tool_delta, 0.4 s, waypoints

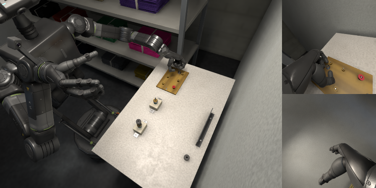R -150 287 295, 97 -10 23, 22 -4 -97, 96, tips 15 -12 123, 21 106 124, 4 106 125, -13 107 122, -28 104 102. L 141 749 692, 12 91 -41, -96 0 -28, 16, tips 17 -25 106, 17 -69 108, 6 -43 74, -10 -40 66, -22 -39 60. Base. Camera 1652, -9 81 58, 99 11 0

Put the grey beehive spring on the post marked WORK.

R500500500500500500500 L487482525500500500501t500501500i500500500m500500500r500500500l500500500 B500500500
